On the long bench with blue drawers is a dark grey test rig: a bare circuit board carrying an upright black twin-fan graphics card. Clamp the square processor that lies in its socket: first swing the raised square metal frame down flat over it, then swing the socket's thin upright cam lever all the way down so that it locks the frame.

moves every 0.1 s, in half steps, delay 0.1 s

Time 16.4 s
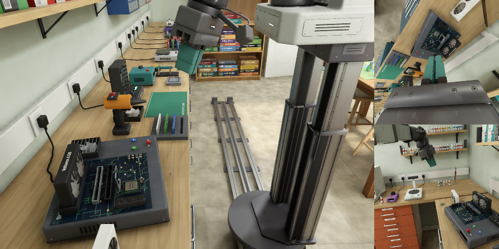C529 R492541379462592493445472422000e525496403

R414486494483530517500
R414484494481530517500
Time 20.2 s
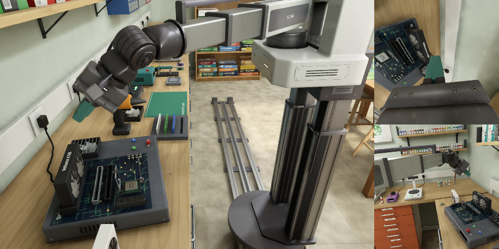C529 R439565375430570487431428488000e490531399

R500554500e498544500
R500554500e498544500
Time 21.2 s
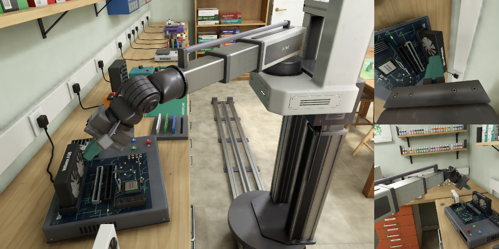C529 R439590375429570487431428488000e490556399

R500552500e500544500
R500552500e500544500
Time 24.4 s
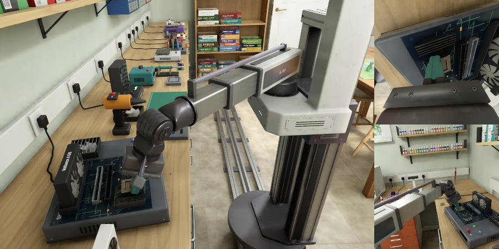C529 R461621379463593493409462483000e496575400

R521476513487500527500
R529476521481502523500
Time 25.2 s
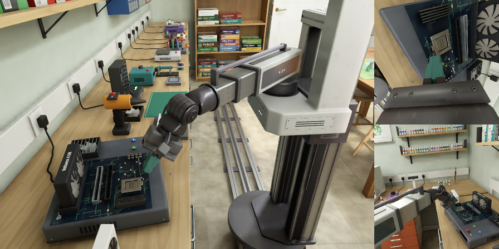C529 R467614393445580475418443495000e511575423

R461496510500502506500
R454496500
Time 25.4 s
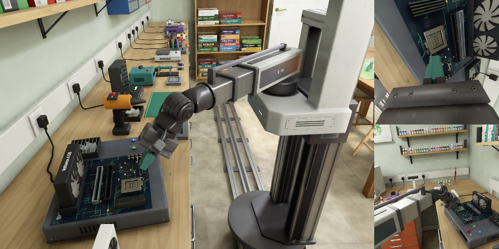C529 R464614394444579475419442495000e510575423

R452498494
R452504492500500496500
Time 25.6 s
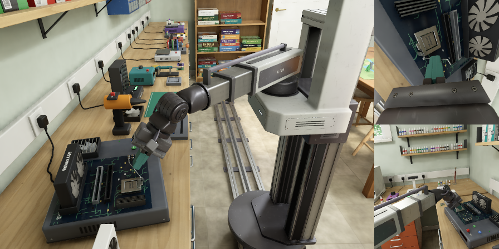C529 R459614394443579475420441495000e506575423

R456510492502498490500
R462518492503496484500
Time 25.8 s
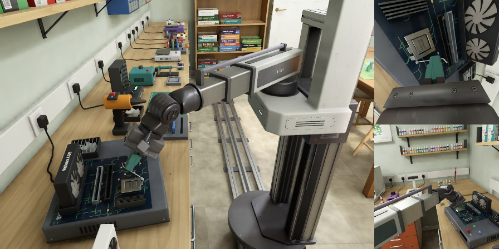C529 R454614393445580475418442495000e501575422

R470522495505496476500
R476524497505496472500
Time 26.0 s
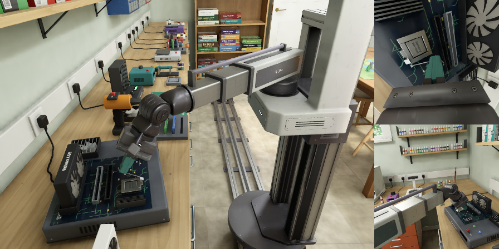C529 R450617392454585476413451492000e492575420

R482522497505494470500
R490520498505494472500
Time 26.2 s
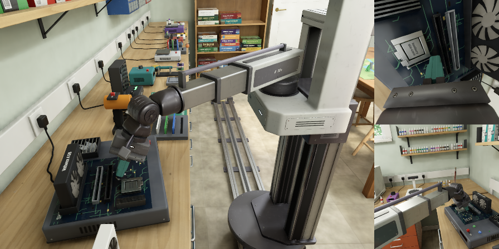C529 R448619392461589477410458490000e488575419

R496514500505496476500
R498508500503498484500
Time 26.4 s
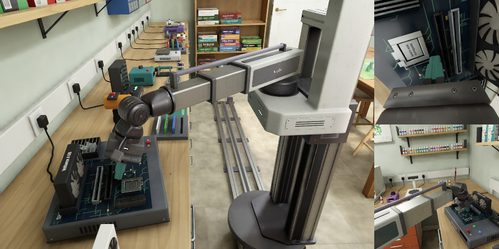C529 R447621392472594478406469487000e481575418

R498504500503498488500
hold
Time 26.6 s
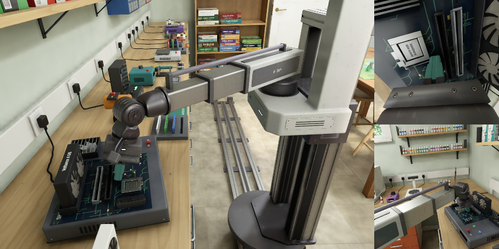C529 R447621392477595478405474486000e478575417

R500502500
hold
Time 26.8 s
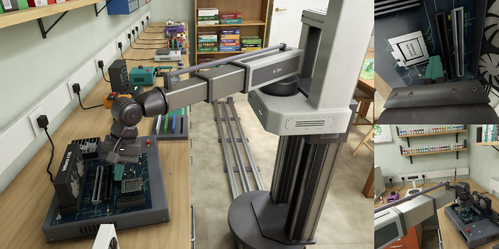C529 R447622392478595479404474486000e478575417

hold
R500498500498502508500
R500492500497504516540
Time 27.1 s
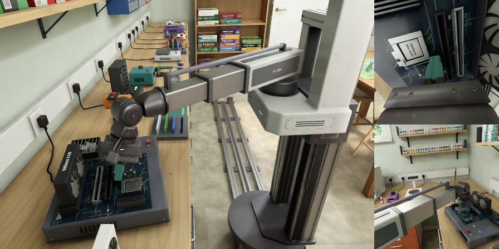C529 R447621392475594478405472487000e479575417

R500484500495506526540
R502476500494506534540
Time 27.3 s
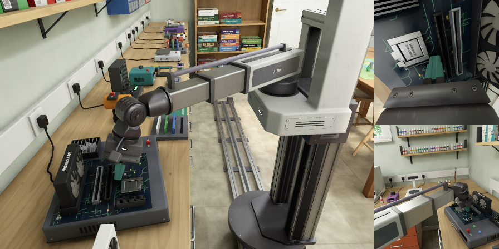C529 R447621392470593478406467488000e481575418

R504470500492506540540
R504466500492506540540
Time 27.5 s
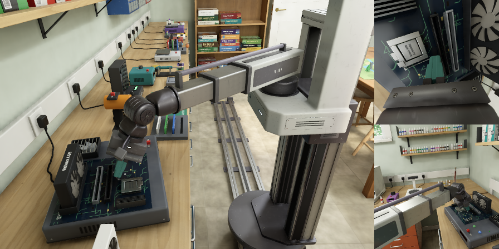C529 R447618392457587476411454491001e486575419

R506462500492506538540
R506460500492506538540
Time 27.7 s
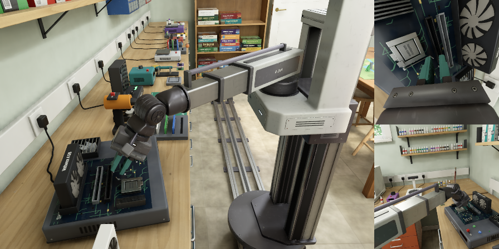C529 R448614392445580475419442495019e492575420

R506456502492508538540
R508450502492508540540
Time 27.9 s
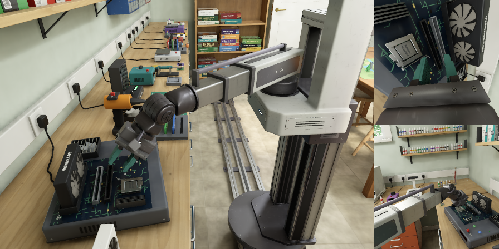C529 R449609392432568475430429499041e501575421

R510446500492508540540
R510446500492506540540
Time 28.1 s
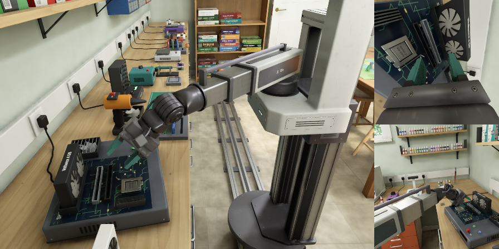C529 R450603392422557475440420503059e506575422

R512446503494506538534
R512448503494506534500
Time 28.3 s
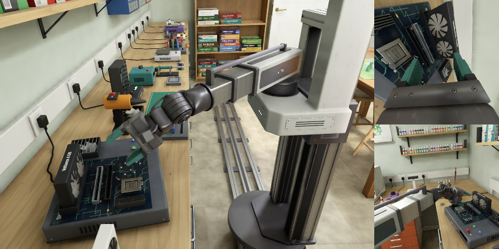C529 R451598392414545475452412506077e511576422

R510458502495506526500
R506472500497504516500
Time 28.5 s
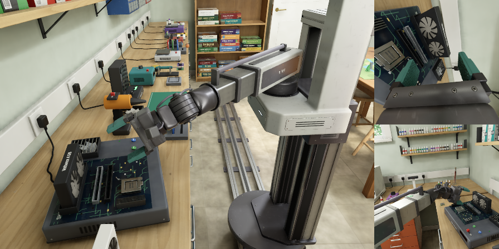C529 R452594393410537476460409509091e512576422

R502484500498502508500
hold
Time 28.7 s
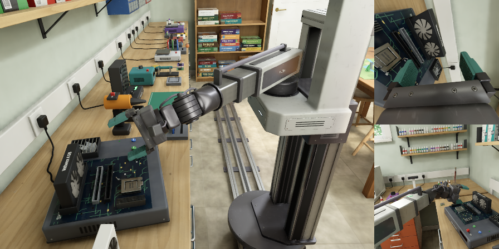C529 R453591393408533477464407510093e514576422

hold
hold
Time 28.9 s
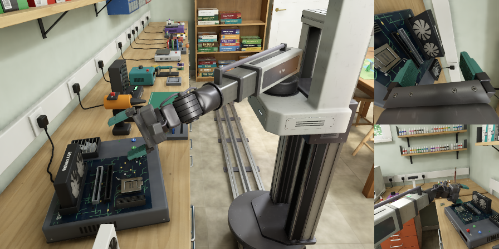C529 R453591393408532477465407510093e514575422

hold
hold
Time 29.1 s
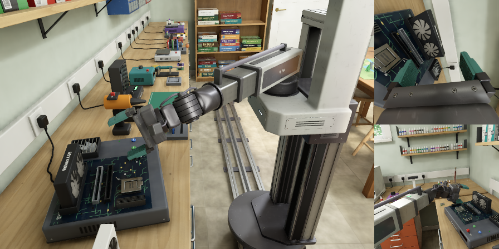C529 R452591393408532477465407510093e514575422

hold
hold
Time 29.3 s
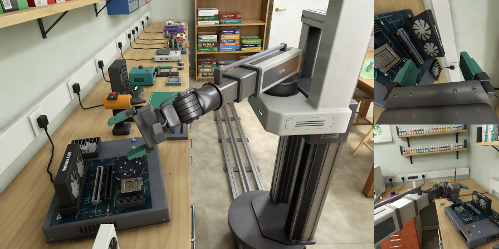C529 R452591393408532477465407510093e514575422

hold
hold
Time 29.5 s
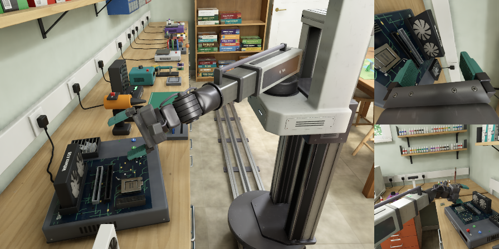C529 R452591393408532477465407510093e514575422

done
